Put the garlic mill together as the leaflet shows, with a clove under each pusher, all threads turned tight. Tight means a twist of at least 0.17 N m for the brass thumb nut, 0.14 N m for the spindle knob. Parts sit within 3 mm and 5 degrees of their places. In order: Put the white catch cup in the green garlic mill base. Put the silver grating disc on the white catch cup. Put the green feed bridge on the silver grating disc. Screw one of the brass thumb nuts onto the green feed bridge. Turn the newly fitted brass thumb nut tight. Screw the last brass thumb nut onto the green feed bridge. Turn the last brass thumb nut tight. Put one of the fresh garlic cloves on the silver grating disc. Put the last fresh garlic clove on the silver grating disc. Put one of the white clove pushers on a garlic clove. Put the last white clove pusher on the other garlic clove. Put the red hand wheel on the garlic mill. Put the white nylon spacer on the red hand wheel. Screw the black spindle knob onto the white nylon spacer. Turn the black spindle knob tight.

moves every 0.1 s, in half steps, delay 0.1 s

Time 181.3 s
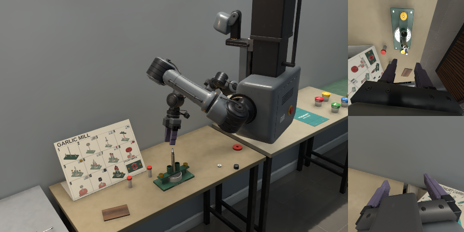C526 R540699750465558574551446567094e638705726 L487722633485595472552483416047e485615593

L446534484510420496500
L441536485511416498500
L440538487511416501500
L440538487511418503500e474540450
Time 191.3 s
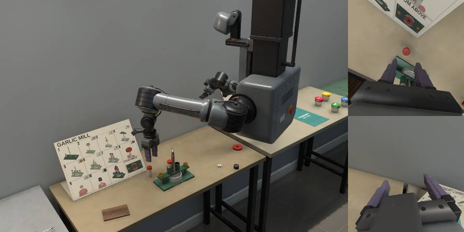C526 R540699751466558574551446567094e638705727 L462749641500600500555500584047e472639579

L483530508500526500500e502518517
L493518504500512500500
hold
hold
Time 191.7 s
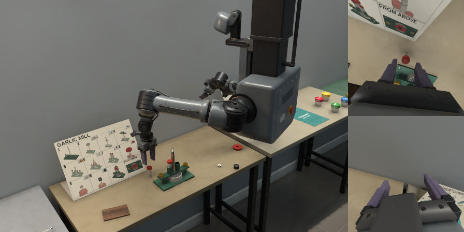C526 R540699751466558574551446567094e638705727 L459754643500600500569500572047e472644582

L500500500
hold
hold
hold
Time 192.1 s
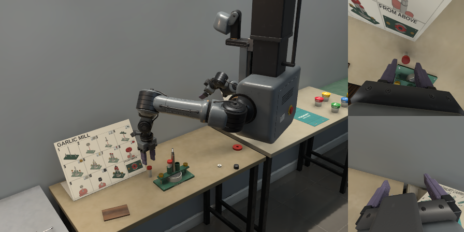C526 R540699750466558574551446567094e638705726 L459754643500600500569500572047e472644582

L501516499
L501530499501500501500
L501540499e499534501
L500540500e495540497
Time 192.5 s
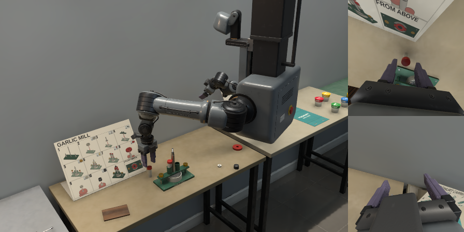C526 R540699750466558574551446567094e638705727 L459759643500600500569500572047e472646582

L499534499
L500522500
L500512500
hold
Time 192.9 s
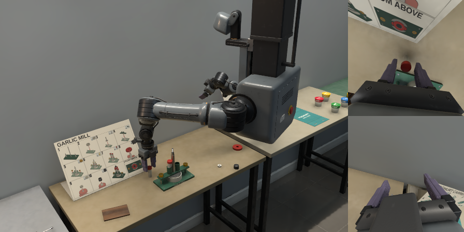C526 R540699750466558574551446567094e638705727 L459765642500600500569500572047e471652583

hold
hold
L499500501500500500460
L500500500500500500460
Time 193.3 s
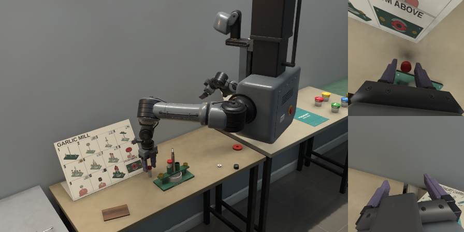C526 R540699750466558574551446567094e638705726 L459765642500600500569500572047e471653583

L500500500500500500460
hold
hold
L500500500500500500466
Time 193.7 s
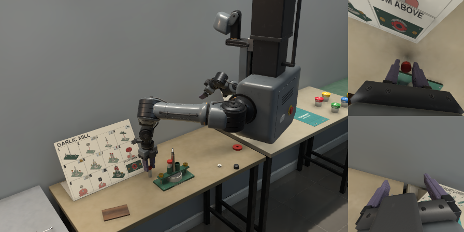C526 R540699750466558574551446567094e638705726 L459765643500600500569500572028e471653583

hold
hold
L500488500
L500468500
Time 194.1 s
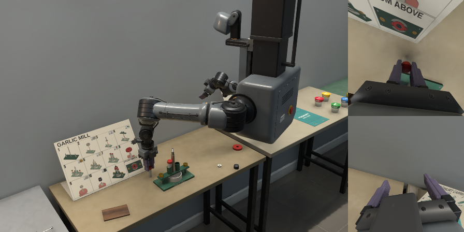C526 R540699750466558574551446567094e638705726 L459765642500600500569500572025e471653583

L500444500
L500424500
L500424500
L500444500
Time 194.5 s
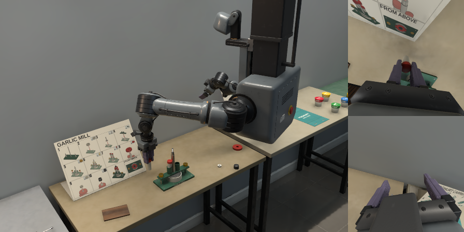C526 R540699750465558574551446567094e638705726 L459752643499600501569500572025e471646580

L500466500
hold
L500498500
hold
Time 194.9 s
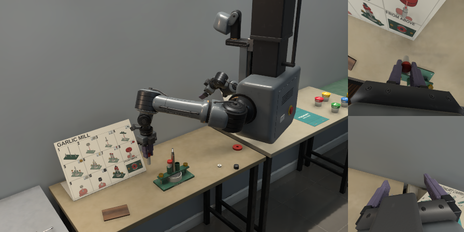C526 R540699750465558574551446567094e638705726 L459745642500600500569500572025e471641578

hold
B499497501
B495490502
B488479505
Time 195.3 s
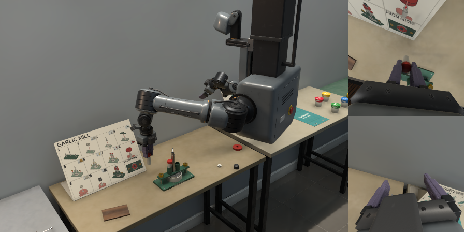C526 R540700751465558573551446567094e639705727 L459745642499600500569500573025e472641578

B482468507
B478459509
B475452511
B472447512
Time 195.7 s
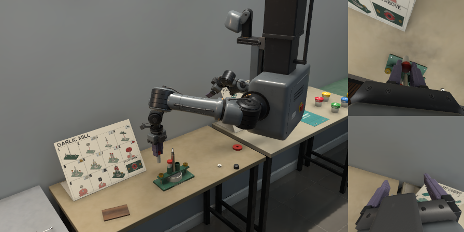C526 R553700757464558573550446568094e649705734 L474745647500600500567500574025e485641582

B471445512
B471445512
B472448512
B475452511
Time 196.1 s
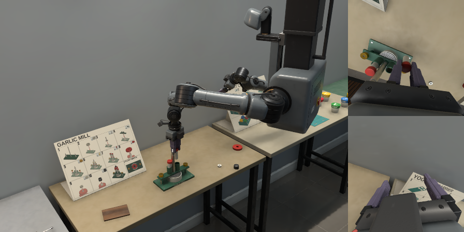C526 R572699768461558571547446570094e669705749 L497745655500600500564500577025e510641590

B479459510
B483467508
B487477505
B493488502
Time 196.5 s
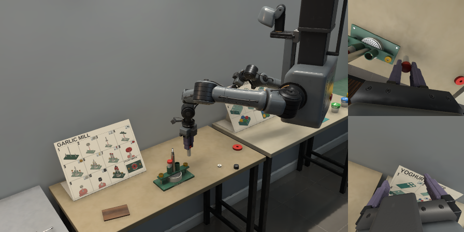C526 R584699776459558570545446571094e683705760 L513746662500600500562500578025e530641597

hold
hold
hold
hold
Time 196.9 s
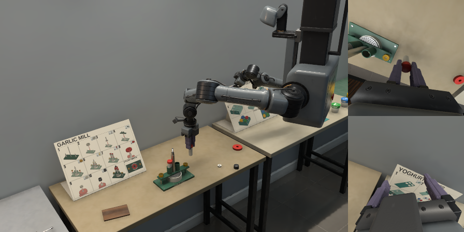C526 R585699777459558570545446571094e686705762 L514745662499600500562500579025e533641599

hold
hold
hold
L493494493500514500500
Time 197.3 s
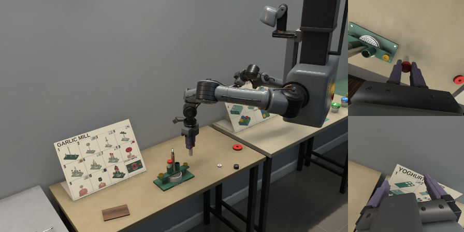C526 R585699777459558570545446571094e686705762 L515745662500600500562500579025e533641599

L487488482500532500500
L479482470500552500500
L471476462500568500500e500484467
L467474457500578500500e501486465
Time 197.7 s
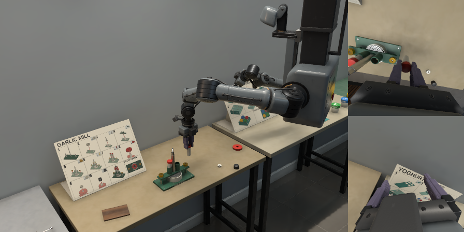C526 R586699777459558570545446571094e686705762 L511742657500600500583500556025e533638596

L467472454499582499500e501490462
L467470454499584499500e503484465
L466472456500584500500e503490465
L467474457499580501500e503490470
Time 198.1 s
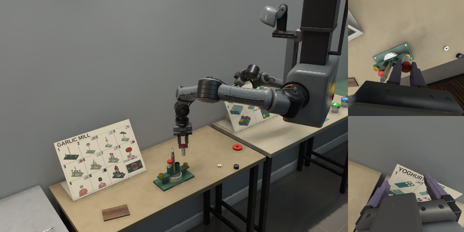C526 R586700777459558570545446571094e686706762 L503735646500600500599500489025e534635586

L470476460499572501500
L476482470500556500500e504490480
L484490479500540500500e501504483
L488504484500530500500e499508490
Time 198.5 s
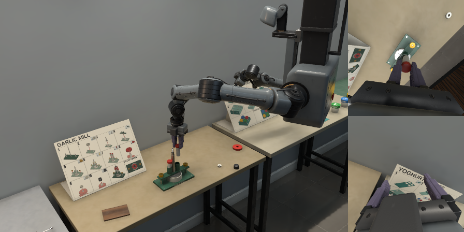C526 R586700777459558570545446571094e686705762 L498732639500600500587500450025e534633582

L491516490500522500500
L496532493500514500500
L497538497500508500500
L500528497
